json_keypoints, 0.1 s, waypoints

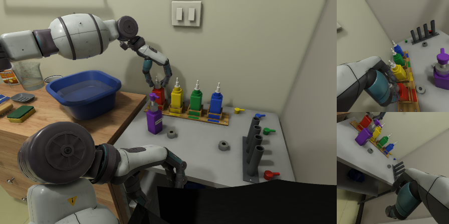R 377 -18 911, 0 -39 -92, 95 -29 12, 50, tips 22 23 154, 30 93 155, 6 93 154. L 831 243 938, -1 0 -100, -51 86 0, 31, tips 22 -30 153, 30 -86 155, 6 -78 153. Base. Camera 163 -145 1306, 74 37 -57, 44 -90 -2
{"right": {"points": [376.7, 28.3, 1021.4, 343.8, -8.1, 906.4, 409.8, -28.4, 915.1], "thumb": [21.5, 23.1, 153.6], "index": [29.7, 93.0, 154.6], "middle": [5.9, 93.3, 154.2]}, "left": {"points": [832.4, 243.3, 1057.9, 817.8, 265.2, 938.0, 843.9, 220.8, 937.8], "thumb": [22.2, -29.8, 153.1], "index": [30.1, -85.7, 154.6], "middle": [5.8, -77.7, 153.5]}, "base": [0.0, 0.0, 0.000]}

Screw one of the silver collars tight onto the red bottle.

{"right": {"points": [377.6, 27.3, 1021.8, 344.6, -9.0, 906.8, 410.9, -29.4, 915.5], "thumb": [21.6, 23.1, 153.7], "index": [29.7, 92.5, 154.7], "middle": [5.9, 93.5, 154.3]}, "left": {"points": [832.2, 242.9, 1058.0, 810.5, 256.1, 938.0, 853.5, 227.8, 938.1], "thumb": [22.2, -30.5, 153.1], "index": [30.1, -84.7, 154.6], "middle": [5.8, -78.1, 153.4]}, "base": [-0.1, -0.2, 0.000]}
